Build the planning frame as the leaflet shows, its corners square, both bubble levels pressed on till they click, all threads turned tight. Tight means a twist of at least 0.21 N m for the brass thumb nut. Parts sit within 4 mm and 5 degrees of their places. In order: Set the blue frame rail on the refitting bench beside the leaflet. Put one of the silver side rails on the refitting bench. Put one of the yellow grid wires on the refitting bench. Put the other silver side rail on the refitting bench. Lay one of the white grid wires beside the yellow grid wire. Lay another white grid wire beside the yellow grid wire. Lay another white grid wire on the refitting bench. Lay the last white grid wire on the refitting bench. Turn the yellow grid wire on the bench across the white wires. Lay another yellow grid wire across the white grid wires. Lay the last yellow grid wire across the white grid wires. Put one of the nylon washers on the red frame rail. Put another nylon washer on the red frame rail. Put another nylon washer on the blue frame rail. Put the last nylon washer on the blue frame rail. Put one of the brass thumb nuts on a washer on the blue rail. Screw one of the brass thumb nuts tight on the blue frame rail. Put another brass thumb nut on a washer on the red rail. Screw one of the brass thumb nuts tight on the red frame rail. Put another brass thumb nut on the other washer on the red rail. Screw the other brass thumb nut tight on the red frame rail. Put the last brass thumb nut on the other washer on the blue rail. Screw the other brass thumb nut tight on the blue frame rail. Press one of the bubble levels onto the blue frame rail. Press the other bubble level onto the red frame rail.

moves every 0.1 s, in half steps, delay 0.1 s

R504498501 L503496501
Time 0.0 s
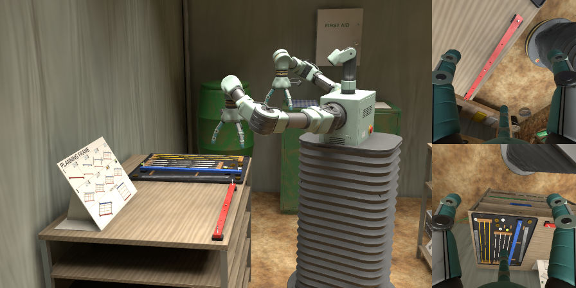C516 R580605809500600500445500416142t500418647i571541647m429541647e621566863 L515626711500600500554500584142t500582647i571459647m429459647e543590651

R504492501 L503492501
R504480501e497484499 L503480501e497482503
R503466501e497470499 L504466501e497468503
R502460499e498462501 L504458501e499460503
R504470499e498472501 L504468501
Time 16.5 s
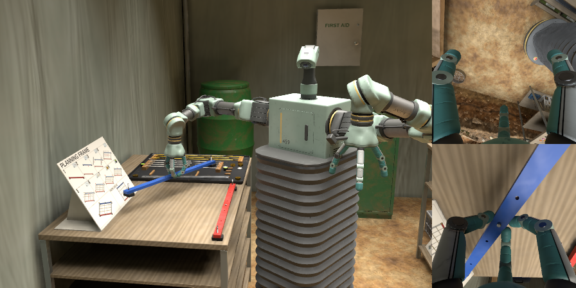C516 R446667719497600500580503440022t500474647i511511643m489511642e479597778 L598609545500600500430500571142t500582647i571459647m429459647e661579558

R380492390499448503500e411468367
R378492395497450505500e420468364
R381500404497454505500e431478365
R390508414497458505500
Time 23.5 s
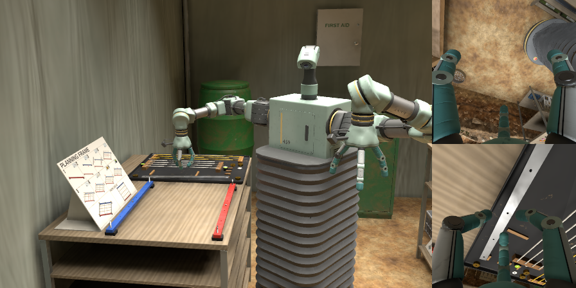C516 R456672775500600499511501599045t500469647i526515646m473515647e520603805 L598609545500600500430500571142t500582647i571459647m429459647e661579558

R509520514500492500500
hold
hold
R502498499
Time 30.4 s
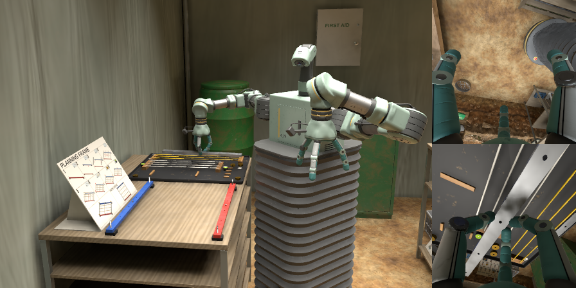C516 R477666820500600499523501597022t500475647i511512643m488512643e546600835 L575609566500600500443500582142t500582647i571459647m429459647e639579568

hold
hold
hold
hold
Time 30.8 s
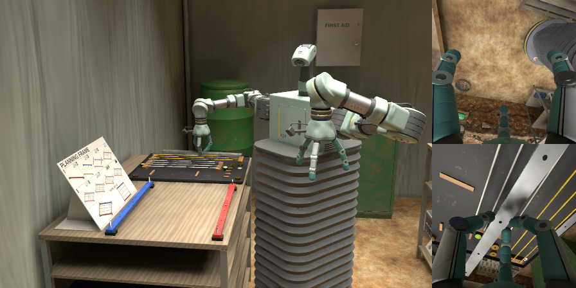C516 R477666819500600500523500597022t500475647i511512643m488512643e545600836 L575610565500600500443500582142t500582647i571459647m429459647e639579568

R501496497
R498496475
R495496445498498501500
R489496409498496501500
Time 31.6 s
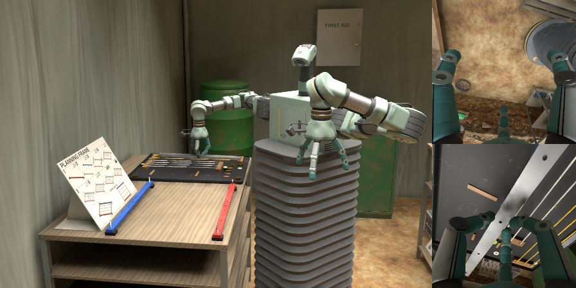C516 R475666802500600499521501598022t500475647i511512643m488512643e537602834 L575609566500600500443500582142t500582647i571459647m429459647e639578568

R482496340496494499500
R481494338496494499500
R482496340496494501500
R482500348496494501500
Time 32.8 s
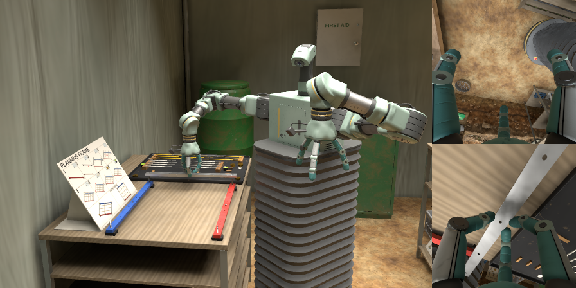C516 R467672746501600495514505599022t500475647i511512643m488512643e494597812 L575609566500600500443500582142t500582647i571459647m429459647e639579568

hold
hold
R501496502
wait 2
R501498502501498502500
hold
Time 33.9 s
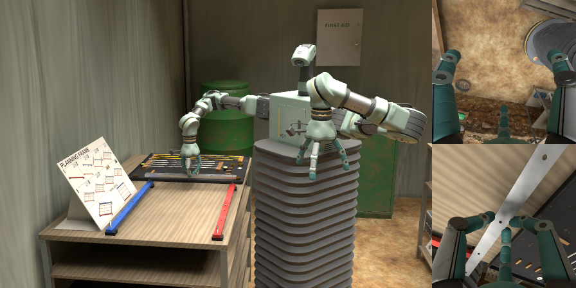C516 R466673746500600495513505599022t500475647i511512643m488512643e494597812 L575609566500600500443500582142t500582647i571459647m429459647e639578568

R503496501
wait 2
R503498501
R503502501
R503506501502500499500i496490496
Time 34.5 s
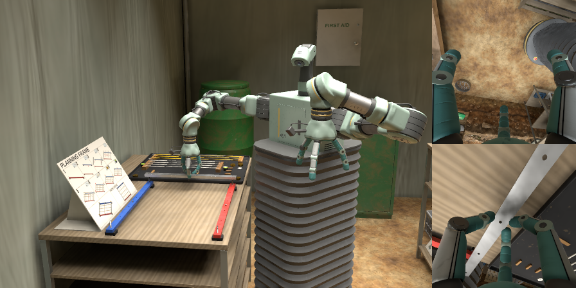C516 R466673746499600494513506599022t500475647i511512643m488512643e494597812 L575609566500600500443500582142t500582647i571459647m429459647e639578568

R503510501
R502514499
R502518499
R502522499i494492496
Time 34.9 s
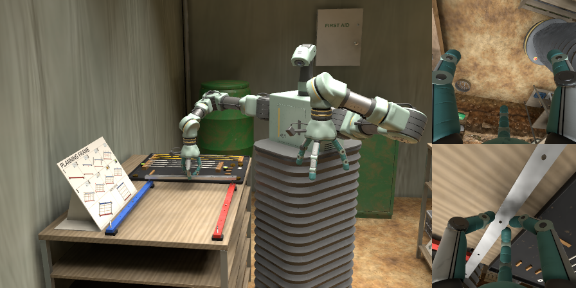C516 R466675746499600495513505599022t500475647i511511643m488512643e494598812 L575609566500600500443500582142t500582647i571459647m429459647e639578568

R503524501
R503522501
R503516501
R503508501
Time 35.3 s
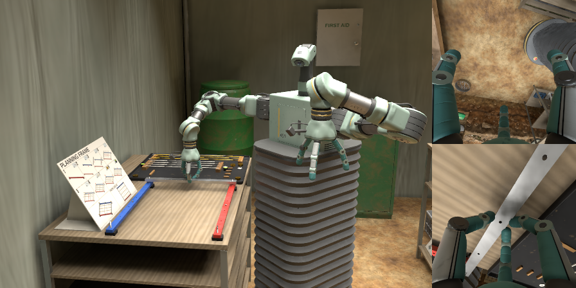C516 R466680746500600496513505599022t500475647i511512643m489512643e493598811 L575609566500600500443500582142t500582647i571459647m429459647e639578568

R503502501
hold
hold
R502498499t500511496i496494497m504494497
Rt500504499i499498499m501498499
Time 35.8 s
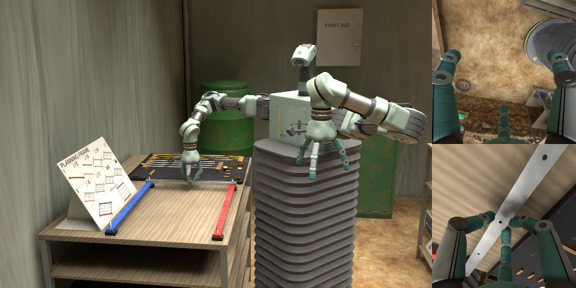C516 R466681746499600495513505599022t500475647i511512643m489512643e492598810 L575609566500600500443500582142t500582647i571459647m429459647e639578568

Rt500499500i501500500m499500500
Rt500498500i502501500m498501500
Rt500497499i503501500m497501500
Rt500496499i504502500m496502500
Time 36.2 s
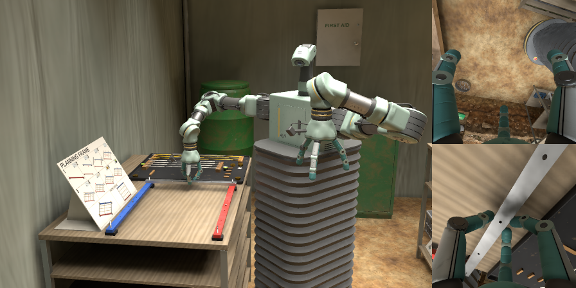C516 R466681746499600495513505599026t500473647i512513643m488513643e492598810 L575609566500600500443500582142t500582647i571459647m429459647e639578568

Rt500496500i511503502m489503502
Rt500498500i511502503m489502503
Ri509501502
Ri505500502m495500502
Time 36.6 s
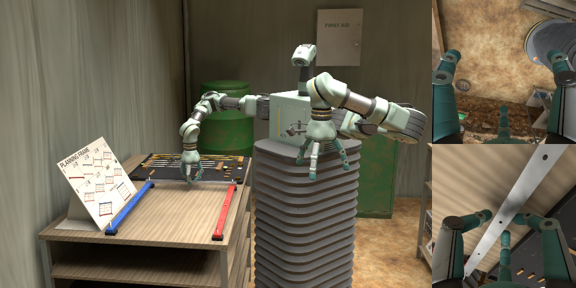C516 R466681746499600495513505599040t500469647i521515645m479515645e492598810 L575609566500600500443500582142t500582647i571459647m429459647e639578568

R501496502i503500501
R501486502
R501472502t500504500i497498500m503498500
R503456501t500512500i490494500m510494500
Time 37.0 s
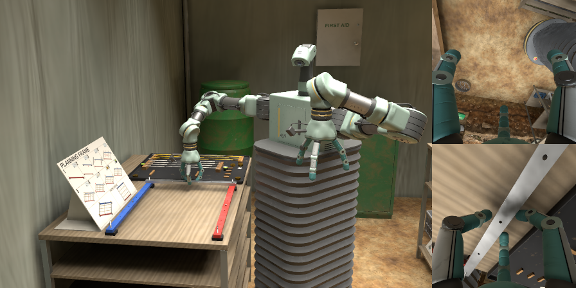C516 R466680746499600495513505599045t500469646i526515646m474515647e493598811 L575609566500600500443500582142t500582647i571459647m429459647e639578568

R503444503i490494500m510494500
R503440503t500501499i498499499m502499499
R501440502t500505498i493495497m508495497
R503458501t500501500i498499500m502499500
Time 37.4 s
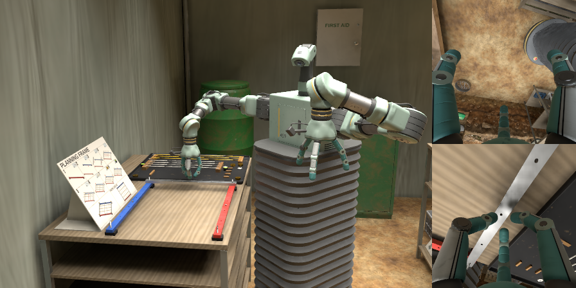C516 R466673747499600495513505599025t500479646i518511646m482510647e494597812 L575609566500600500443500582142t500582647i571459647m429459647e639578568

Rt500507499i493496498m508495498
Rt500509497i489494495m511494495
Rt500501501i500500501m499500501
Rt500499501i500500501m500500501
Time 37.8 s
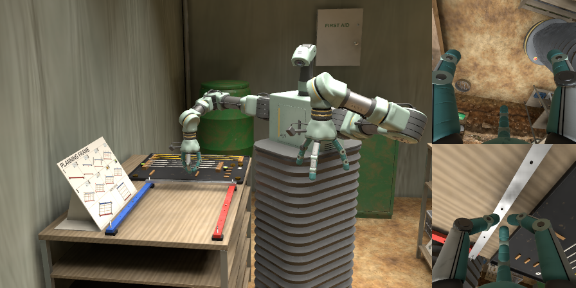C516 R466668747499600495513505599010t500485644i511506644m490506644e495597813 L575609566500600500443500582142t500582647i571459647m429459647e639578568

Rt500503499i496497498m504497498
Rt500498501i504502502m496502502 B497497500
B488488500
B477477500
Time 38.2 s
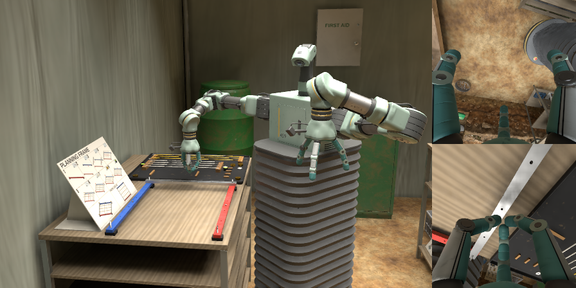C516 R466668747499600495513505599006t500486645i509505644m491505644e495597813 L575610566500600500443500582142t500582647i571459647m429459647e639578569

Rt500499501 B470469499
B470468499
B477475499
B488488500
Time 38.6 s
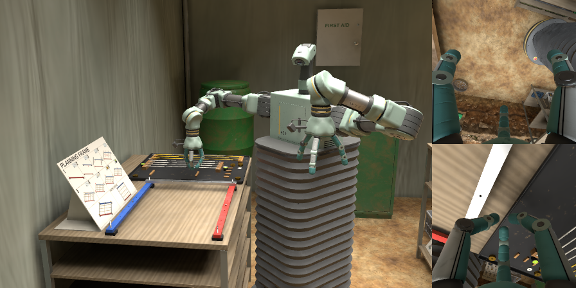C516 R469668763499600495514505599018t500483647i515508647m485508647e499597829 L578609582500600500443500582142t500582647i571459647m429459647e642578583

hold
hold
hold
hold
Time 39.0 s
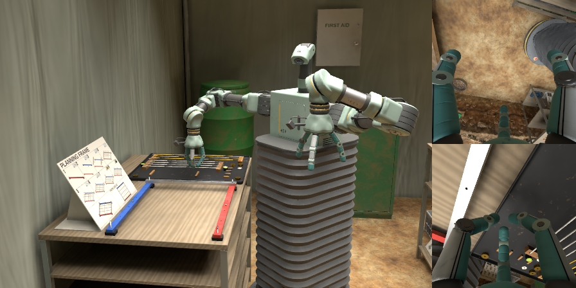C516 R470668766499600496513505599018t500483647i515508647m485508647e498597832 L578610584500600500443500582142t500582647i571459647m429459647e643579587

hold
hold
hold
hold
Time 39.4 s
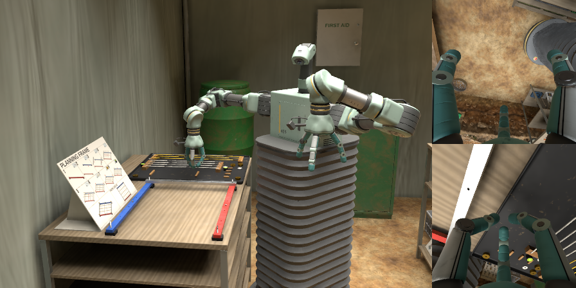C516 R470668767499600495514505599018t500483647i515508647m485508647e499597832 L578609586500600500444500583142t500582647i571459647m429459647e643578587

hold
hold
hold
hold
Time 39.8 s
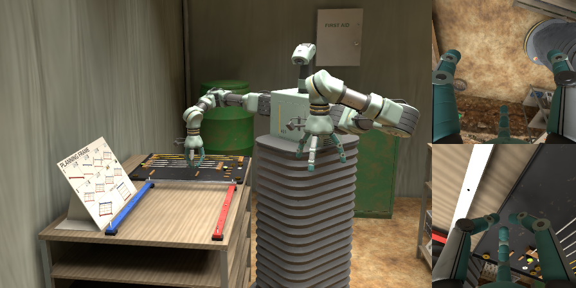C516 R469668766499600496514505599018t500483647i515508647m485508647e498597832 L578610585500600500443500582142t500582647i571459647m429459647e642578587

R501498529
R500498559
R500498597
R503498625502500499500
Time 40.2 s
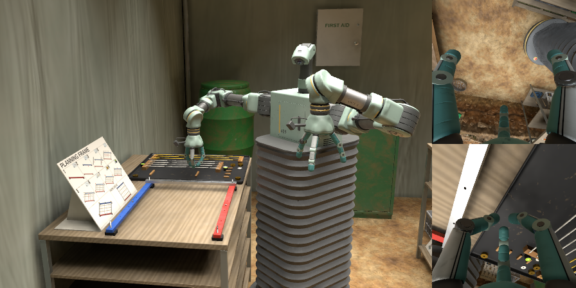C516 R469668769499600495514505599018t500483647i515508647m485508647e501597834 L578609585500600500443500582142t500582647i571459647m429459647e642578587

R504498648
R502498661
R501498666504502501500e603506553
R502498668e596508543
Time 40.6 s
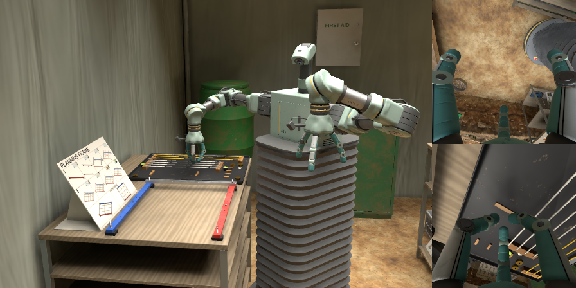C516 R470668794500600496514504599018t500483647i515508647m485508647e521599847 L578609585500600500443500582142t500582647i571459647m429459647e642578587

R501498666e584504534
R502498668e571498525
R502496668504500499500e561490520
R502496668e544490513
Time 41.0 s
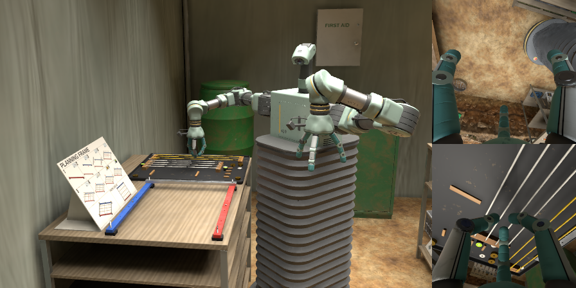C516 R470669818499600497515503599018t500483647i515508647m485508647e532599851 L578609585500600500443500582142t500582647i571459647m429459647e642578587

R501498666e535490510
R502502661e523494505
R503510644503500501500
R503520621504500501500
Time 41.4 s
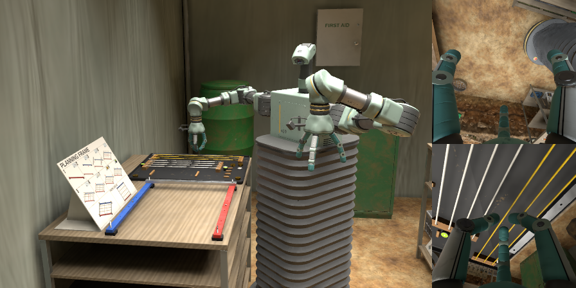C516 R470669844500600498515502599018t500483647i515508647m485508647e539598853 L578609585500600500443500582142t500582647i571459647m429459647e642579587

R503530587
R503534556
R501524529
hold
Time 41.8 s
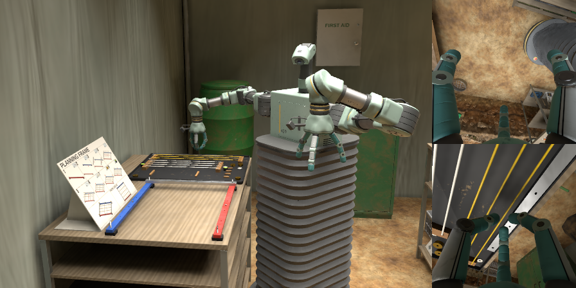C516 R470673861500600499515500599018t500483647i515508647m485508647e538598853 L578609585500600500443500582142t500582647i571459647m429459647e642578587

hold
R502498499
hold
hold
hold
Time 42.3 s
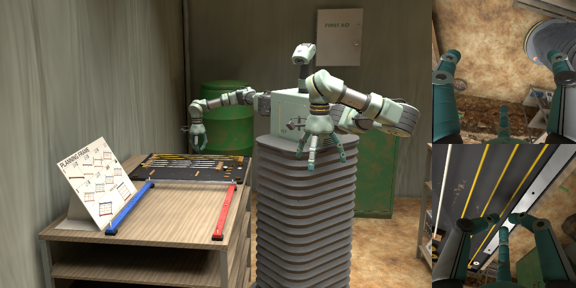C516 R470675863500600500515500599018t500483647i515508647m485508647e538599853 L578609585500600500443500582142t500582647i571459647m429459647e642578587

R502506499
R502514499
R501524497
R502530499e495518497
R502532499
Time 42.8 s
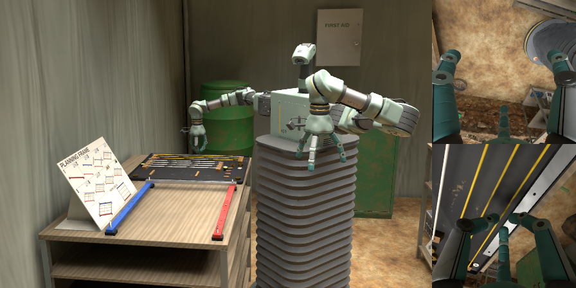C516 R470678862500600500515500599018t500483647i515508647m485508647e537600853 L578609585500600500443500582142t500582647i571459647m429459647e642578587

R502534499
R502530499
R502524499
hold
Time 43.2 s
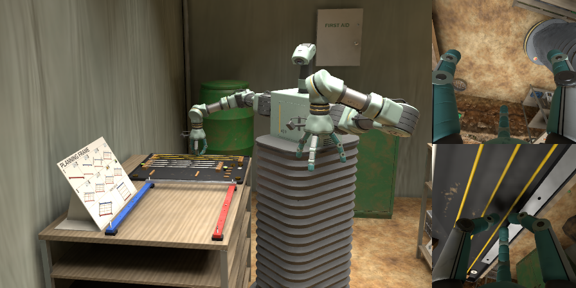C516 R470683862500600500515500599018t500483647i515508647m485508647e536603852 L578609585500600500443500582142t500582647i571459647m429459647e642579587

hold
hold
R502498499t500505500i496498500m504498500
Rm505498500
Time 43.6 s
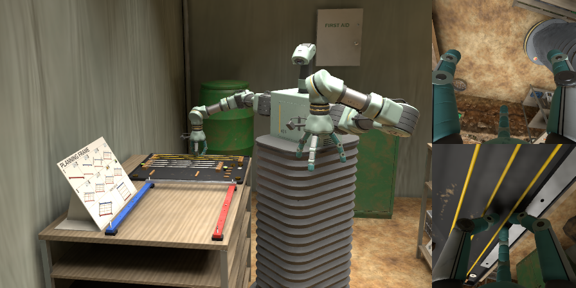C516 R470685862500600500515500599018t500483647i515508647m485508647e536603852 L578609585500600500443500582142t500582647i571459647m429459647e642579587

Rt500506500i495497500m505497500
Rt500506500i495497500m505497500
Rt500505500i495497500m505497500
Rt500506500i495497500m505497500
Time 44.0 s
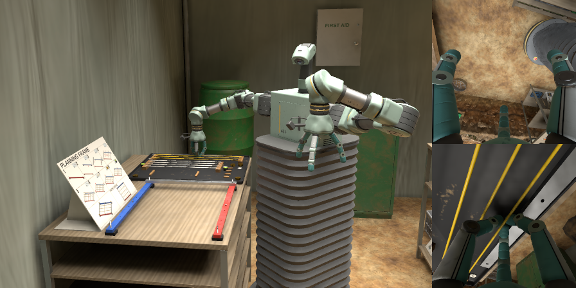C516 R470685862500600500515500599003t500491647i509505647m492505647e536603852 L578609585500600500443500582142t500582647i571459647m429459647e642579587

Rt500501499i495497499m505497499
Rt500504498i496497497m505497497
Rt500507496i492495494m508495494
hold
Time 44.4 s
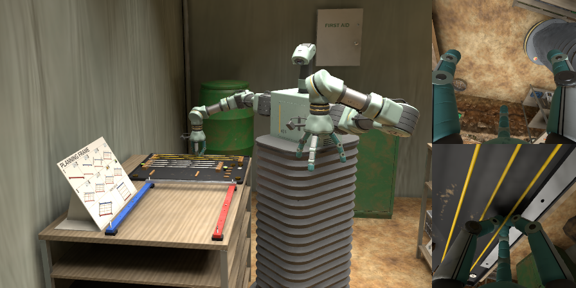C516 R470685862500600500515500599000t500492647i507504647m494504647e536603852 L578609585500600500443500582142t500582647i571459647m429459647e642579587

Rt500508496i492495495m508495495
R502490499
R503484501
R503470501
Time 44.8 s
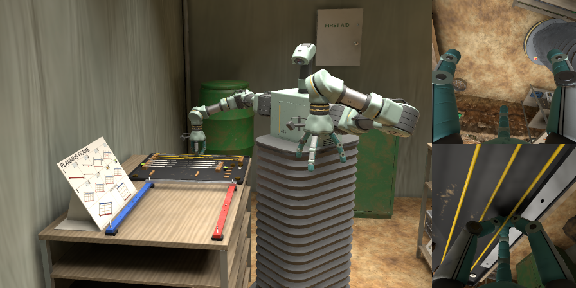C516 R470684862500600500515500599000t500493647i506503646m494504647e536603852 L578609585500600500443500582142t500582647i571459647m429459647e642579587

R503458501
R502442499
R502432499e514480504
R502430499
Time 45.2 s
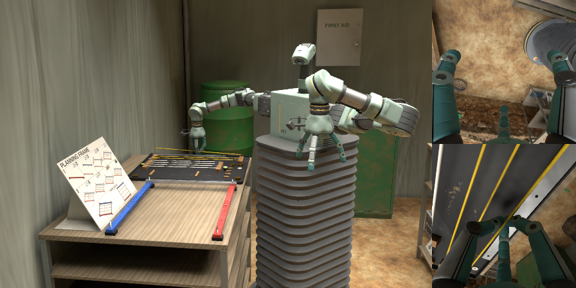C516 R470678863500600500515500599000t500494647i506503646m494503647e537600853 L578609585500600500443500582142t500582647i571459647m429459647e642579587

R502436499
R502454499
hold
hold
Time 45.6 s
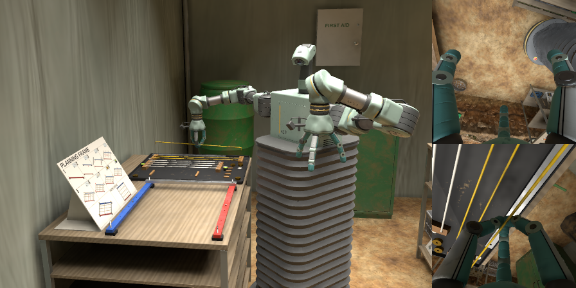C516 R470669862500600500515500599000t500494647i506503646m494503646e538597853 L578609585500600500443500582142t500582647i571459647m429459647e642579587

hold
hold
R504492480
R502486455
R501484420
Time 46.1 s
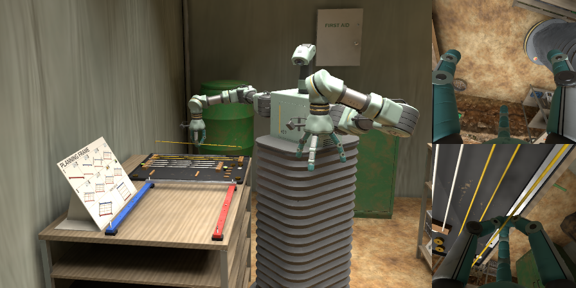C516 R470668861500600500515500599000t500494647i506503646m494503646e538597853 L578609585500600500443500582142t500582647i571459647m429459647e642579587

R500484391e496500501
R502488363e487504498
R501492346499500498500e476510491
R502496337e458510488
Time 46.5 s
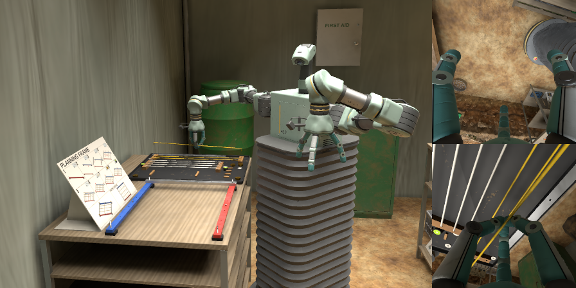C516 R469666844500600500515500599000t500494647i506503646m494503646e539596853 L578609585500600500443500582142t500582647i571459647m429459647e642579587

R501498336e444512482
R501498336497498499500
R501496334
R501496334
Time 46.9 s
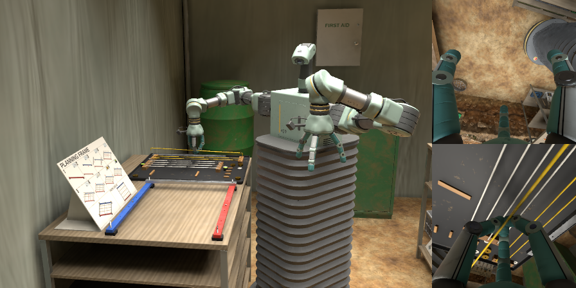C516 R469666817501600500514500599000t500494647i506503646m494503646e531598851 L578609585500600500443500583142t500582647i571459647m429459647e642578587

R501496334
R501496334499500498500
R501498336
R501498336
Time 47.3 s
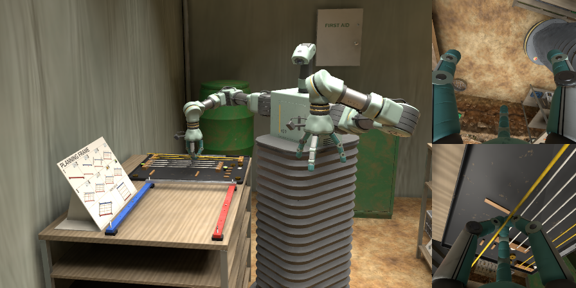C516 R468666790502600500514500599000t500494647i506503646m494503646e516597844 L578609585500600500443500582142t500582647i571459647m429459647e642578587

R501498336497500499500
R501496334
R501496334497498499500e385492378 Le496500499
R503496335
